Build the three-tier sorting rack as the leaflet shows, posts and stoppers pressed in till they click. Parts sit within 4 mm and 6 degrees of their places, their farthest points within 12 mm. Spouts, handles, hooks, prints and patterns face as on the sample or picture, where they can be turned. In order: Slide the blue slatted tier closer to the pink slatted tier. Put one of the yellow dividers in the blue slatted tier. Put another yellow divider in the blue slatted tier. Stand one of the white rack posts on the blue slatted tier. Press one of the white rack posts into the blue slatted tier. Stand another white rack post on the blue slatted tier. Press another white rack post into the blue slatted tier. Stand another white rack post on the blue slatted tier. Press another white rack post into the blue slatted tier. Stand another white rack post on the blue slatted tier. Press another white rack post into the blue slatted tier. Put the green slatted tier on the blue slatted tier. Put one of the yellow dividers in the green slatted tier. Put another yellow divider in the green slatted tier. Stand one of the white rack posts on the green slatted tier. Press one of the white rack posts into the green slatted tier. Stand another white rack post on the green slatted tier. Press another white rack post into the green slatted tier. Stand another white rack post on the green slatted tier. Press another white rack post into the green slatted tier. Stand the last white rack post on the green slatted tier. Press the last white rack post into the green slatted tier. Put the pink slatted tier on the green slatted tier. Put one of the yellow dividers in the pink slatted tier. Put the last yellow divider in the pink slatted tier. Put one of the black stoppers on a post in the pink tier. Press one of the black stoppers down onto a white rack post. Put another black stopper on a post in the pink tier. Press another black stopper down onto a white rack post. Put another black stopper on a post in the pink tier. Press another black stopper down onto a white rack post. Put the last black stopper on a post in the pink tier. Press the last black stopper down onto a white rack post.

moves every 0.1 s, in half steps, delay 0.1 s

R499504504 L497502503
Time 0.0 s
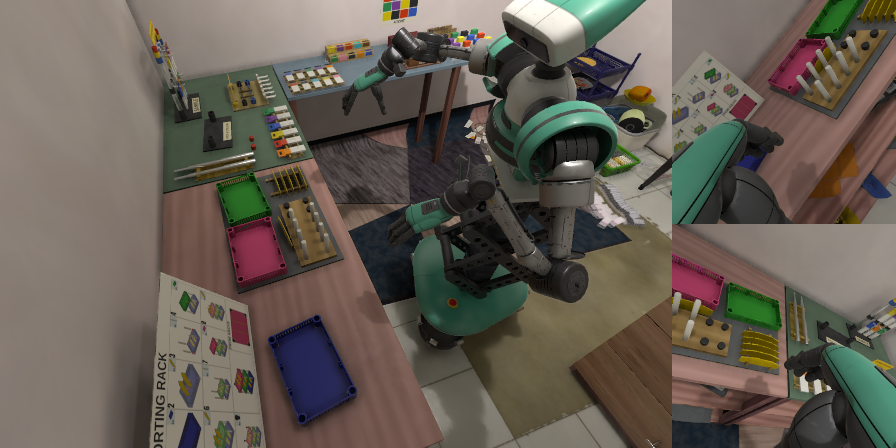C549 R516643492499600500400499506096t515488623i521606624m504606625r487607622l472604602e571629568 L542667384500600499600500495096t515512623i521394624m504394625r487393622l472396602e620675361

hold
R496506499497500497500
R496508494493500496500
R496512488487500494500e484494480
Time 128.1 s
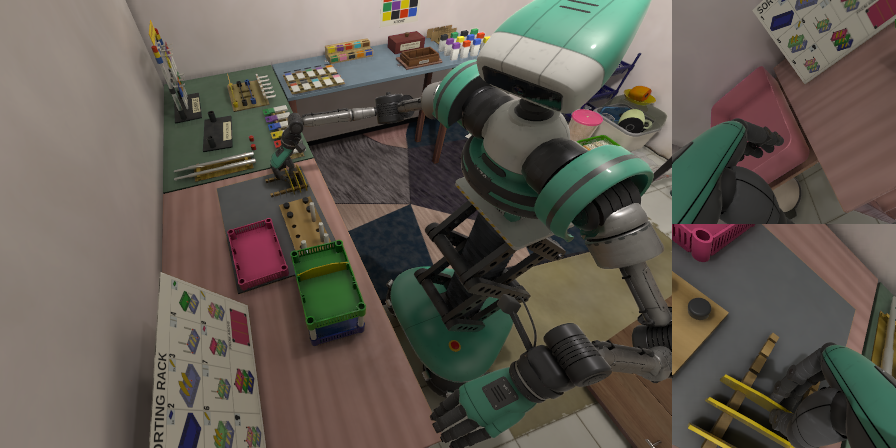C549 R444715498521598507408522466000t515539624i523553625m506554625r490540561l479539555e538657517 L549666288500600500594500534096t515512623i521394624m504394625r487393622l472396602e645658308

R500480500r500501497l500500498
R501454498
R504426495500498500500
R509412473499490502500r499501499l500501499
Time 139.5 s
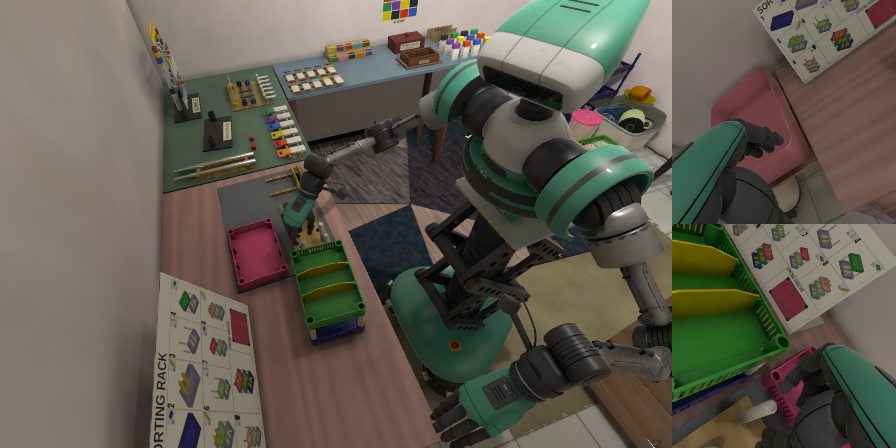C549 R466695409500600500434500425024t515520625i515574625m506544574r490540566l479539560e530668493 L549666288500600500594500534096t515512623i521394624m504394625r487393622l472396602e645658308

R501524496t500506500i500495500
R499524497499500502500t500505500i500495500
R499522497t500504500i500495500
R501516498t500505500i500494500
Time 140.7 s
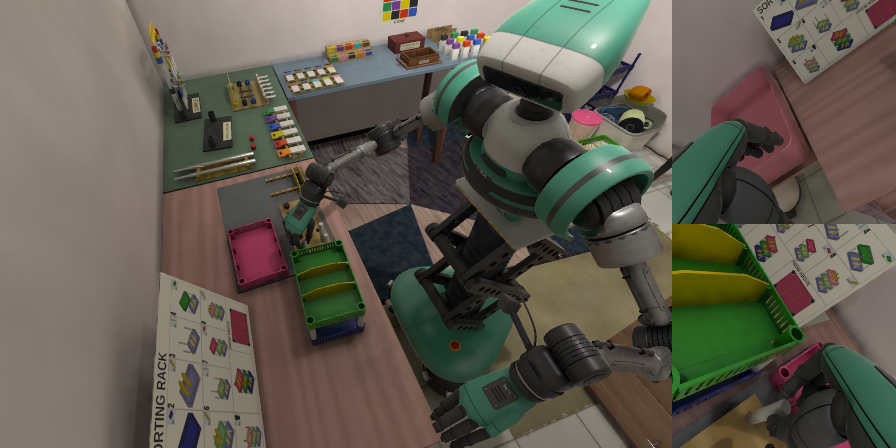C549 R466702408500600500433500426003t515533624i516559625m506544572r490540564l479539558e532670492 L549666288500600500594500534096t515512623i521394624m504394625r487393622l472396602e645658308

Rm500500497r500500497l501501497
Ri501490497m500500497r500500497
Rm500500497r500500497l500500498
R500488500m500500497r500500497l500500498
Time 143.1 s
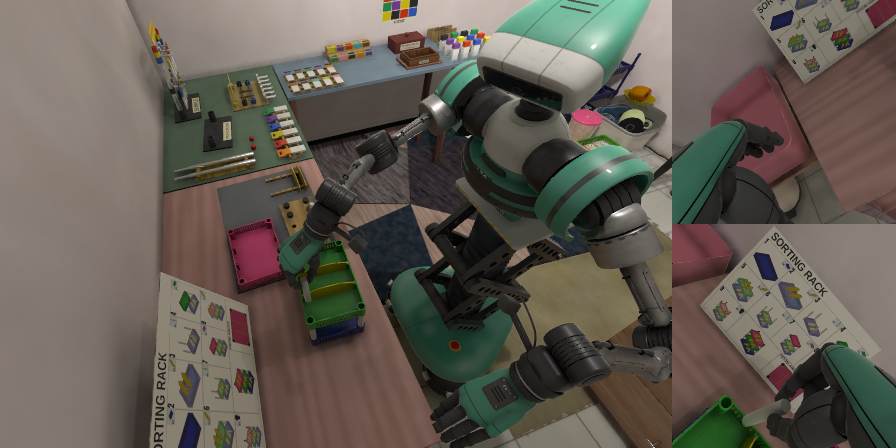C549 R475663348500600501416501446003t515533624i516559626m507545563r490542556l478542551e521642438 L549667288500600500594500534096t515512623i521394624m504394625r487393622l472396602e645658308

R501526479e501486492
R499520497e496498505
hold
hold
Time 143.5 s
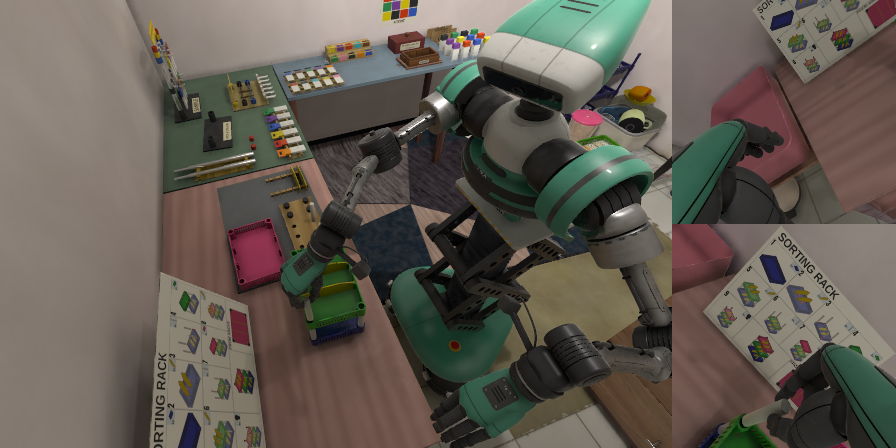C549 R475667341500600500414500450003t515533624i516559626m507545563r490542556l478542551e522637434 L549666288500600500594500534096t515512623i521394624m504394625r487393622l472396602e645658308

hold
R502502501499500502500
R504506501e496500507
R504510501e493496508
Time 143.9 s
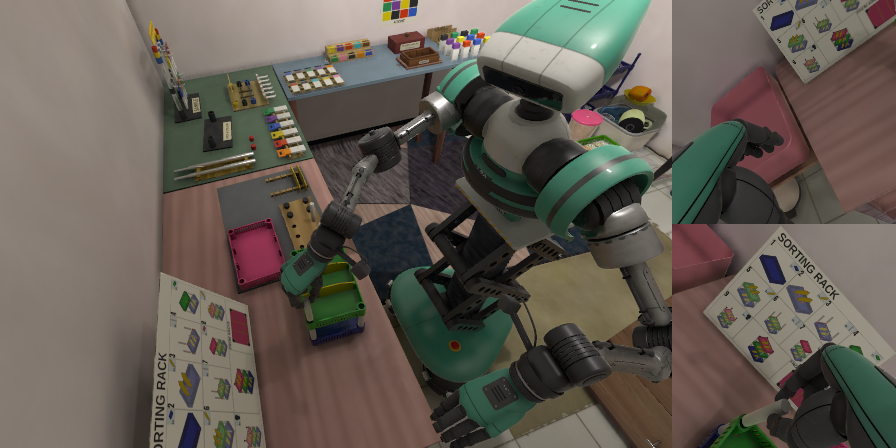C549 R475668341499600500414499449003t515533624i516559626m507545563r490542556l478542551e522637434 L549666288500600500594500534096t515512623i521394624m504394625r487393622l472396602e645658308

R499508502e494492506
R495506503t502510497r500501499e496492505
R496504501e497492503
R497506501e497494503
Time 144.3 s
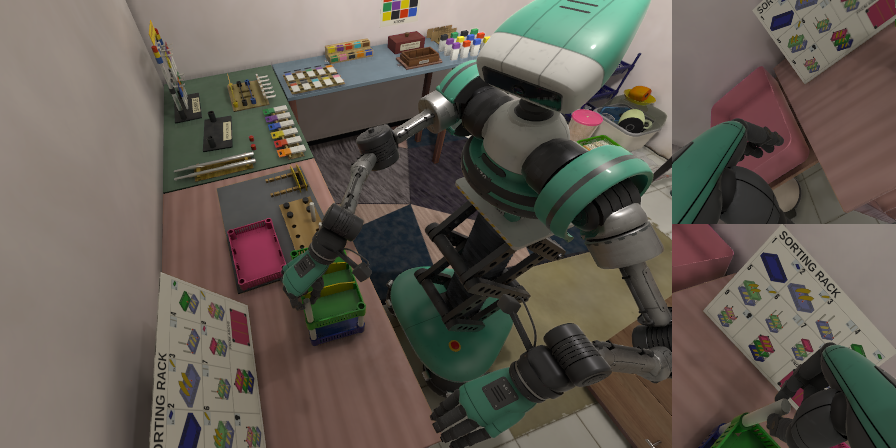C549 R475670341499600500414499449003t516533624i516559626m507545563r490542556l478542551e520636435 L549666288500600500594500534096t515512623i521394624m504394625r487393622l472396602e645658308

R499508502e496494505
R497508501e496492505
R500512500e497496503
Re498498499
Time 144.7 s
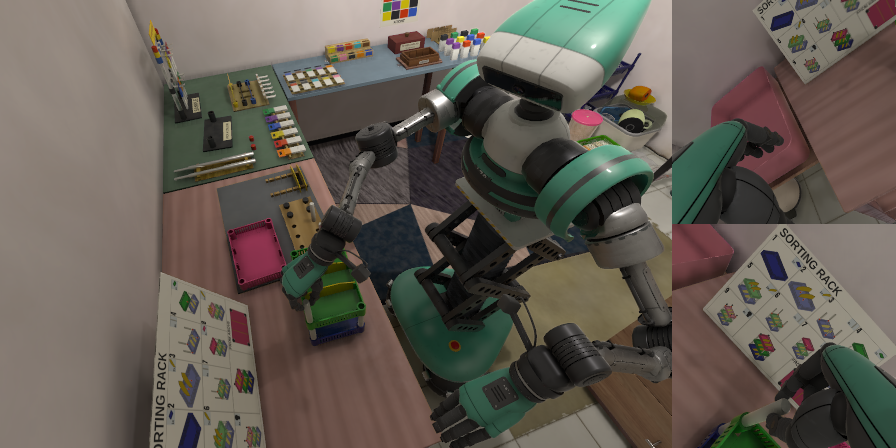C549 R475672341499600500414499449003t516534624i516559626m507545563r490543556l478542551e520634436 L549666288500600500594500534096t515512623i521394624m504394625r487393622l472396602e645658308

hold
hold
hold
R502502501t501507498i501493497
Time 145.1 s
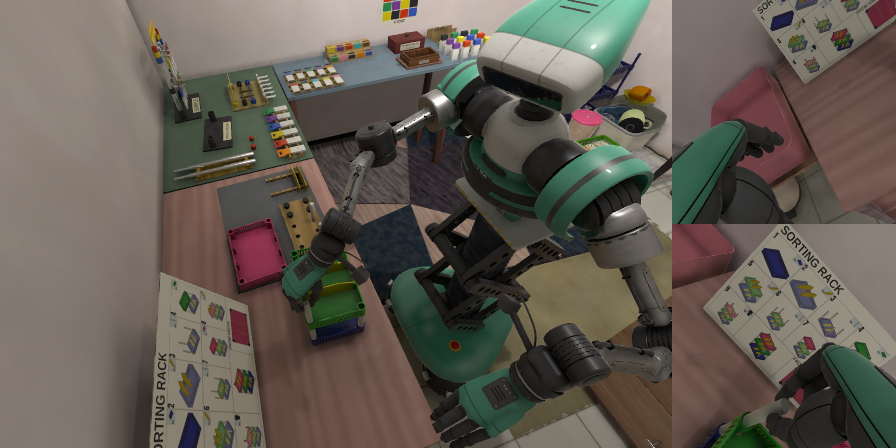C549 R475672341499600500414499450003t516534624i516559626m507545563r490543556l478542551e520634436 L549666288500600500594500534096t515512623i521394624m504394625r487393622l472396602e645658308

Rt500502499i500497499e497494503
R500500500t500499500i500501500
R497492501t500499500i500501500e495484503
R500482500t500498500i500502500e495474503
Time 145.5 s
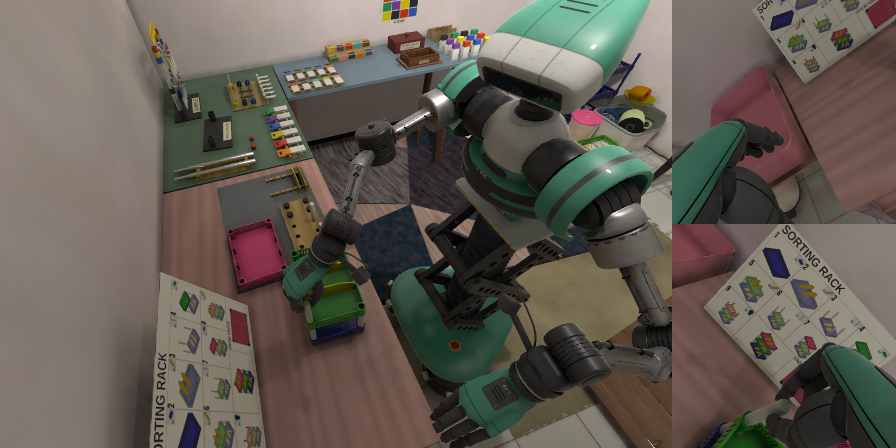C549 R475673341499600500414499449005t516532624i516560626m507545563r490543556l478542551e519633437 L549667288500600500594500534096t515512623i521394624m504394625r487393622l472396602e645658308

R501474503t500498500i500502500e494468504
R509468505t500495500i500506500m500500502r500499501l500499501e493474508
R518472510501500498500t499491500i499510500m500501504r500499502l501498503
R529486514m500500505r500498506l500498505
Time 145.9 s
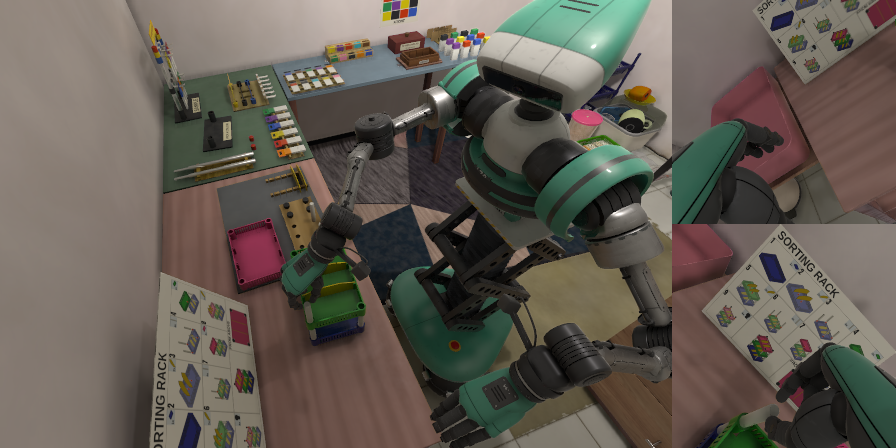C549 R475668342499600500414499450010t516529624i516563626m507545563r490543556l478541551e518628438 L549666288500600500594500534096t515512623i521394624m504394625r487393622l472396602e645658308

R530498517m500498508r500499504
R521512511m500498507l500500502
R509518505m500499504r500498503l501500502
R503520503m500500502r500498503
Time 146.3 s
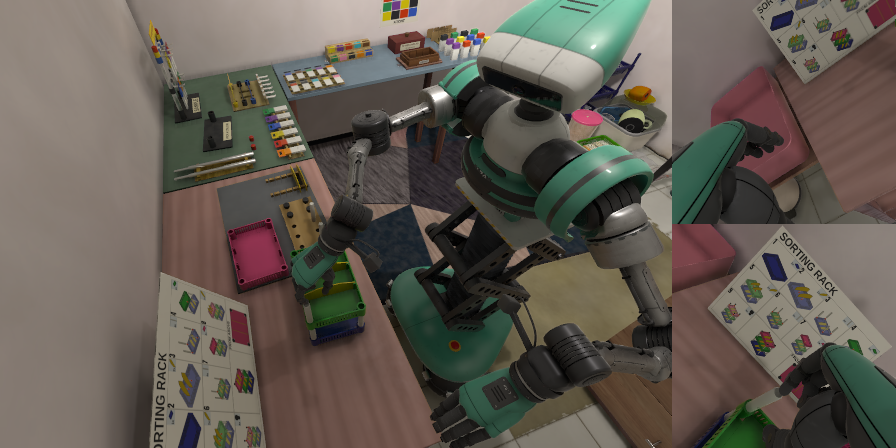C549 R481668345500600500414500450020t515522624i515572626m507543573r490541561l478539556e516629442 L549666288500600500594500534096t515512623i521394624m504394625r487393622l472396602e645658308

R503522503r500499503
R501528504501500498500i500501500l500500502
R499536504r500501502
R498540506l500500502
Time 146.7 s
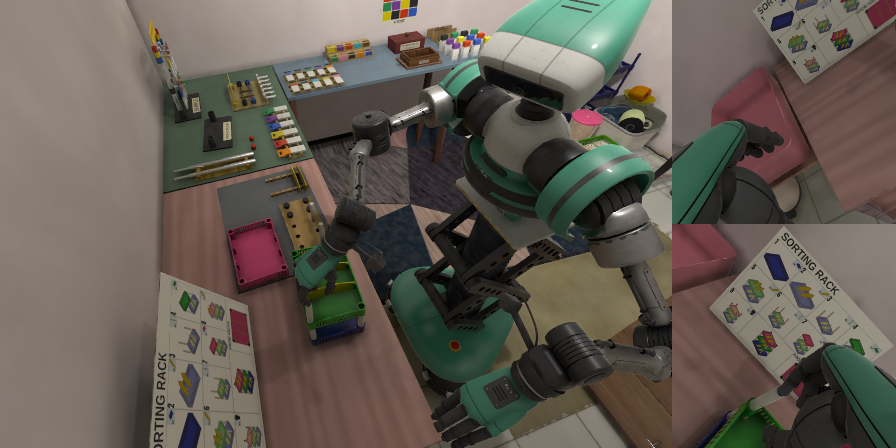C549 R481669345498600498414497449021t515522624i515572625m507543574r490539564l479539558e516631443 L550666288500600500594500534096t515512623i521394624m504394625r487393622l472396602e645658308

R500544506
hold
Ri500500502
hold
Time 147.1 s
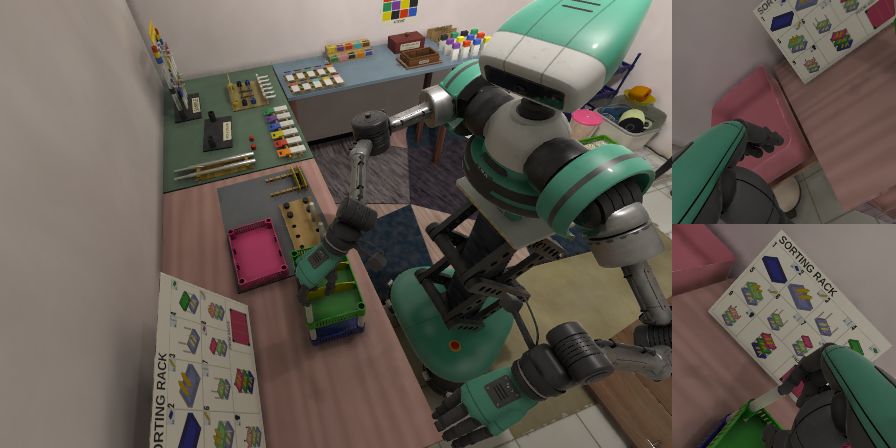C549 R482669345496600497414495449021t515522624i515573624m507543574r490540566l479539560e515631444 L550666288500600500594500534096t515512623i521394624m504394625r487393622l472396602e645658308

hold
R497534503t500498500i500502501
R496522501
R496510499
R496498499i501501501
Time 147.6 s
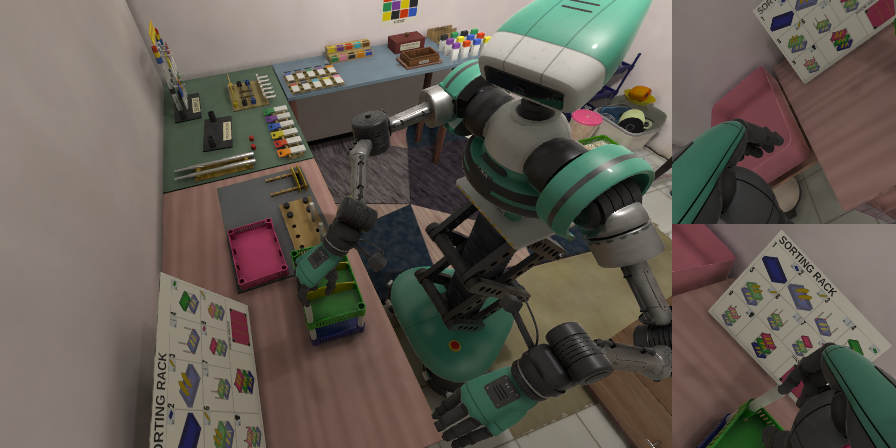C549 R482669345497600497414496449023t515520624i515574625m507543574r490540566l479539560e516631443 L550666288500600500594500534096t515512623i521394624m504394625r487393622l472396602e645658308

R497486501
R499476508
R502476539501494498500e484488541
R502488575500488500500i499499499e473500582
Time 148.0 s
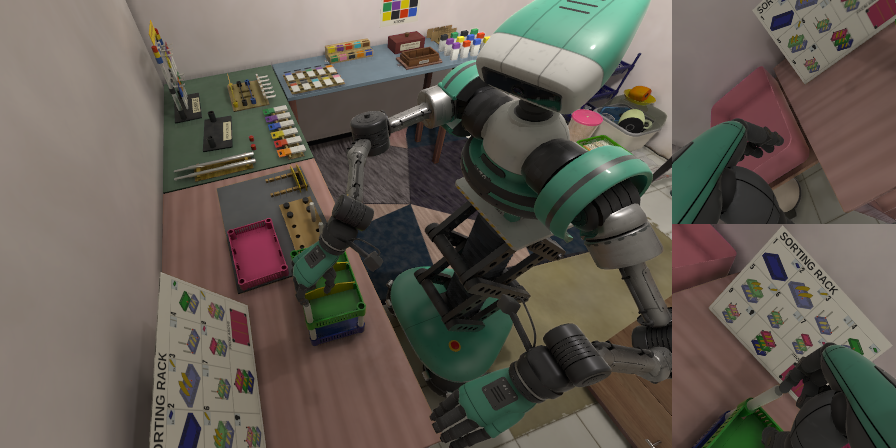C549 R481666345500600500414500449024t515520624i516575626m507543574r490540566l479539560e516629443 L549666287500600500594500534096t515512623i521394624m504394625r487393622l472396602e645658308

R502510602500484500500e471514611
R502528613501484498500
R502534614501484498500
R504536613501482498500
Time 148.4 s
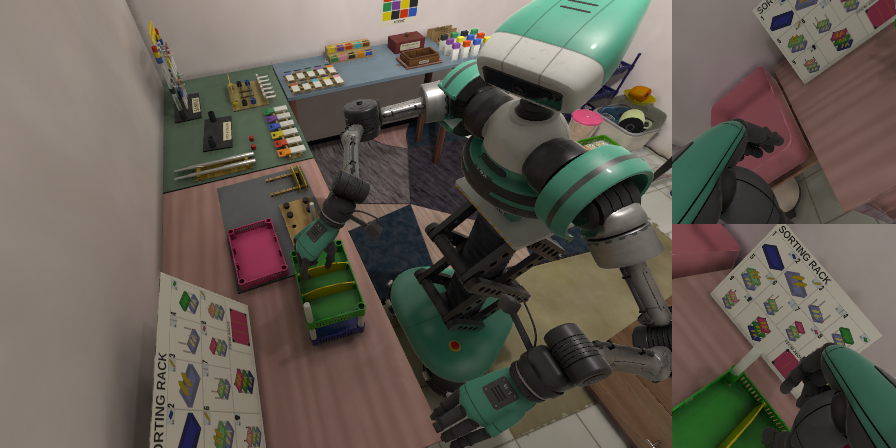C549 R482667363499600499419499441024t515520624i515574625m507543574r490540566l479539560e511631463 L549666288500600500594500534096t515512623i521394624m504394625r487393622l472396602e645658308

R504538613501482498500
R503538615503482499500e522510621
R503536615502482501500e531502620
R504536613500482500500
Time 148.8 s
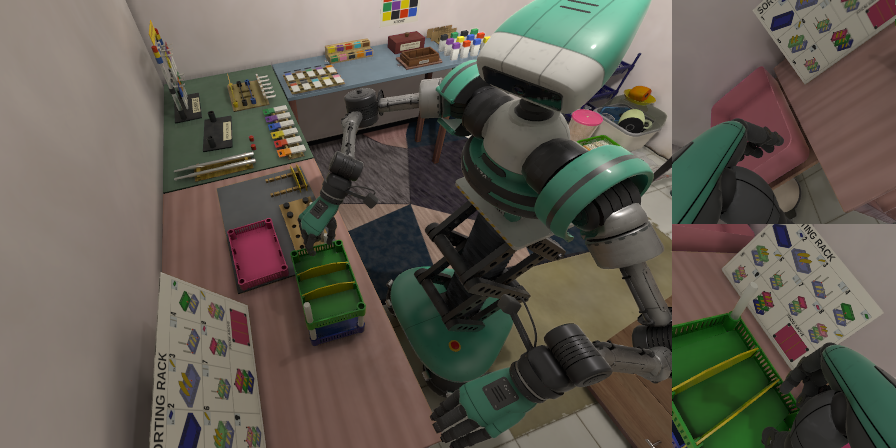C549 R482675387500600500427500432024t515520624i515574625m507543574r490540566l479539560e513636488 L549666288500600500594500534096t515512623i521394624m504394625r487393622l472396602e645658308

R504540613501484498500
R503538604501484498500
R501552572501488498500
R501566536
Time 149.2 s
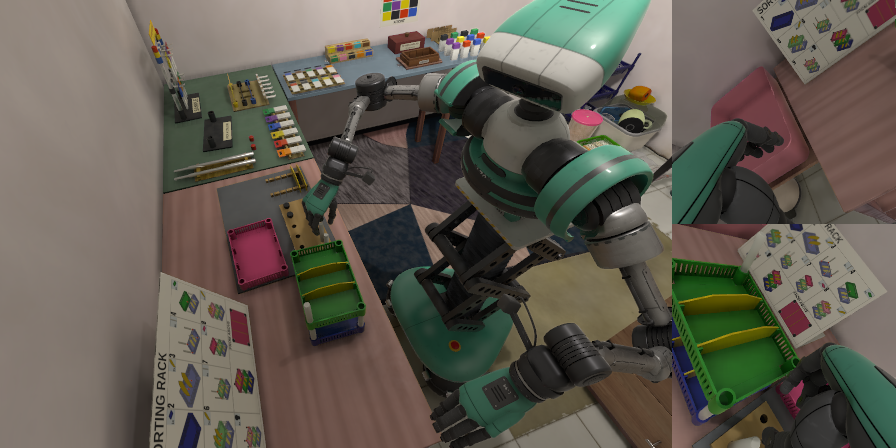C549 R483682409500600500435499424024t515520624i515574625m507543574r490540566l479539560e523636510 L549666288500600500594500534096t515512623i521394624m504394625r487393622l472396602e645658308

R501562511
R499542502
R501520498
R500506500
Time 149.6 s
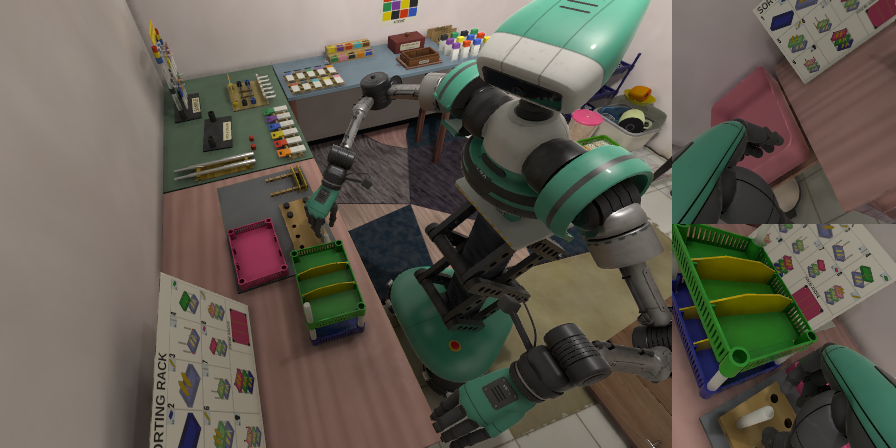C549 R483694414500600500437500422024t515520624i515574625m507543574r490540566l479539560e526639514 L549666288500600500594500534096t515512623i521394624m504394625r487393622l472396602e645658308

hold
R500500500
R500502500t500502500i500498500
R500508500t500504500i500495500
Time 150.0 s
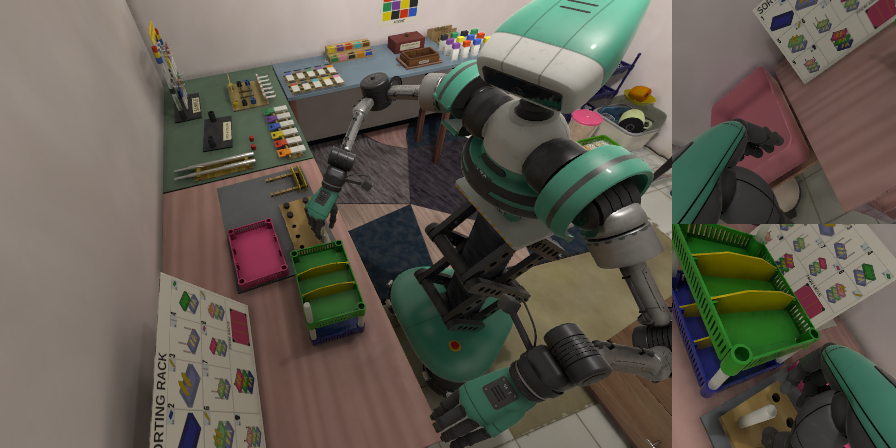C549 R483695414500600500437500422024t515520624i515574625m507543574r490540566l479539560e526639514 L549666288500600500594500534096t515512623i521394624m504394625r487393622l472396602e645658308

R500516500502498501500t500504500
R502524501t500504500i500495500
R502528501t500504500i500495500
R500524500t500504500i500495500
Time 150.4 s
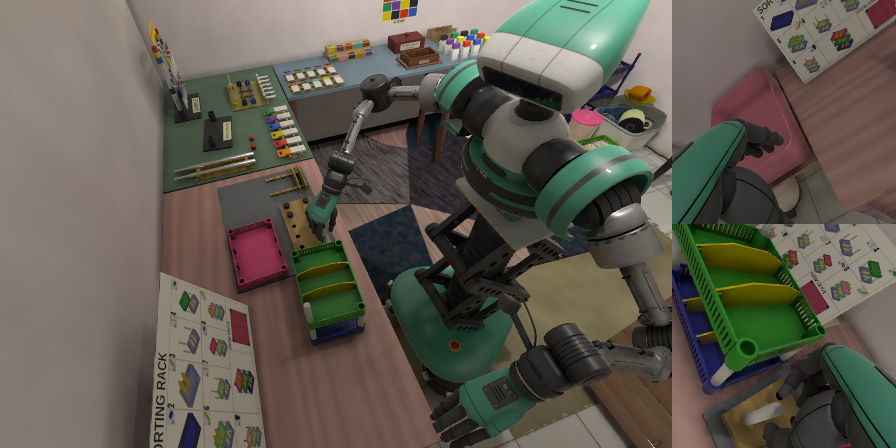C549 R483698414500600501438500422016t515525624i515568625m507543574r490540566l479539560e526640513 L549666288500600500594500534096t515512623i521394624m504394625r487393622l472396602e645658308

R500518500t500504500i500495500e499500497
R500510500t500504500i501495500
R500504500t500504500i501495500
Rt500504500i501495500
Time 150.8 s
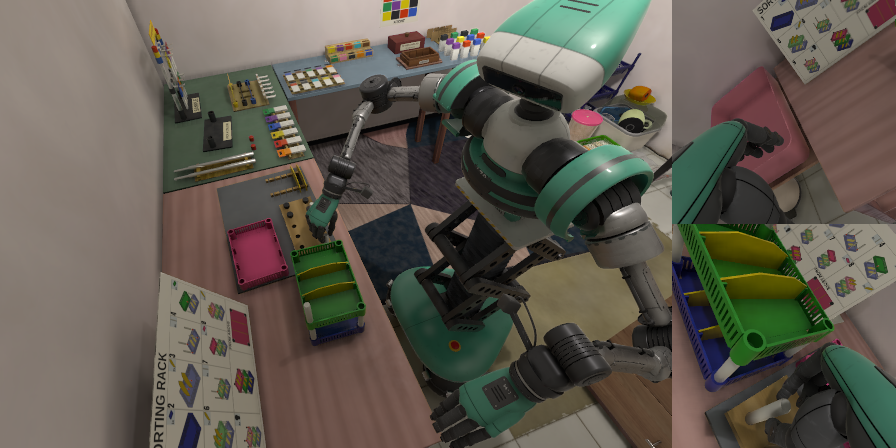C549 R483702414500600500438500422008t515529624i516562625m507543574r490540566l479539560e526641513 L549666288500600500594500534096t515512623i521394624m504394625r487393622l472396602e645658308

R500502500t499504500i500495500
Rt500502500i500499500
Rt500504499i500496499l500500499
Rt501508498i501492497m500500497r500500498l500500497
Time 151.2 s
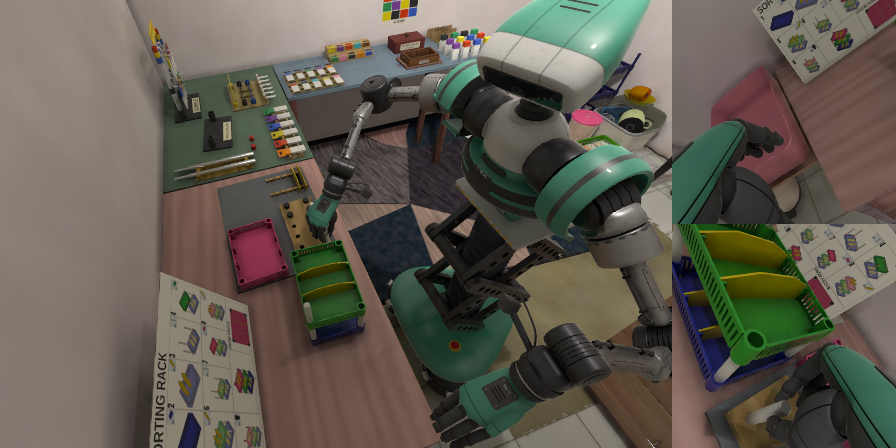C549 R483702414500600500438500422004t515532625i516559626m507543574r490540566l478539560e526641513 L549666288500600500594500534096t515512623i521394624m504394625r487393622l472396602e645658308

Rt501509497i502490496r500500497l501500497
Rt501510497i502489496m500500497r500500497
Rm500500497r500500497l501501498
R502498501i501490497m500500497r500500497l501501498
R502488501m500500497r500500497l500500498
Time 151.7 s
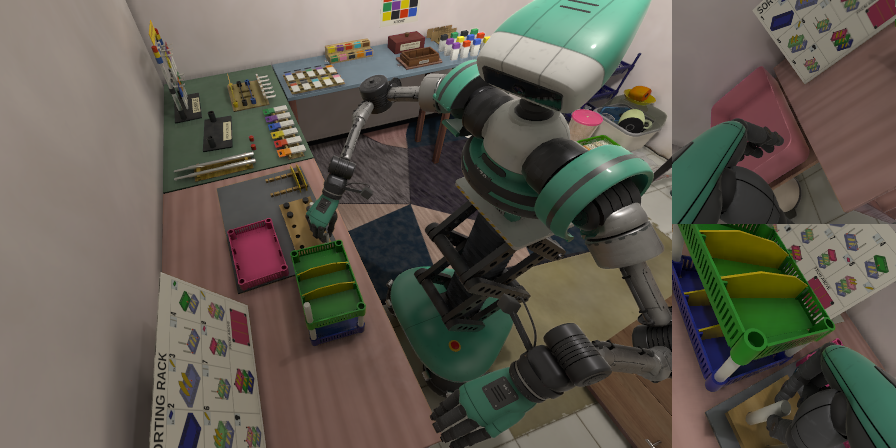C549 R483702414500600501438500422003t515532624i516558625m507543570r490540562l479539556e526641513 L549666288500600500594500534096t515512623i521394624m504394625r487393622l472396602e645658308

R500472500m500500497r500500497l500500498
R500442500
R500416500m500500497r500501498l500501498
R500398500
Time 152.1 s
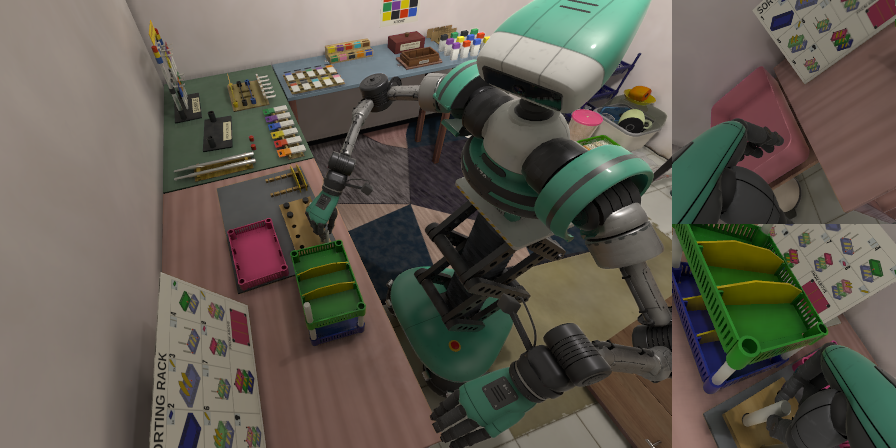C549 R483696414500600500438500422003t515532624i516558625m507544567r491540559l479540553e526639513 L549666288500600500594500534096t515512623i521394624m504394625r487393622l472396602e645658308

R501390498
R503386492500502500500m500501498r499501498l500501499e487462494
R508392482500504500500
R518416451500508500500
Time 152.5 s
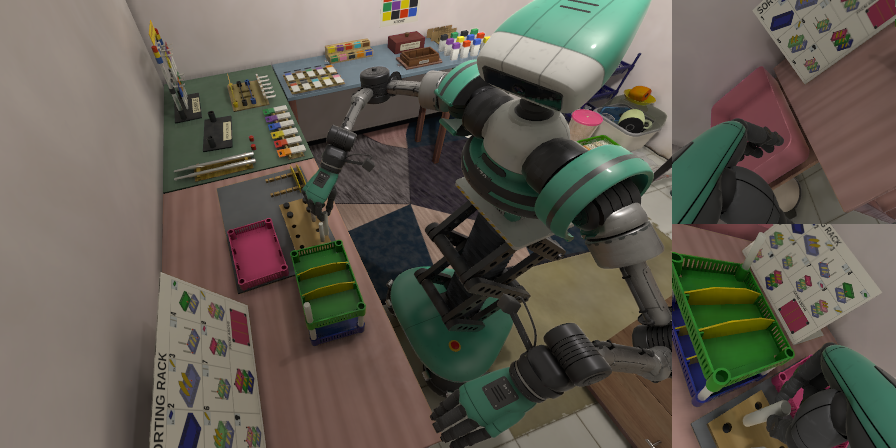C549 R483675414500600500437500422004t515532624i516558625m507544564r490541557l479541552e524632514 L549666288500600500594500534096t515512623i521394624m504394625r487393622l472396602e645658308

R529446421500512500500r500502499
R536474400500514500500
R538490394500516500500e456496399
R538498393500518500500e462494392
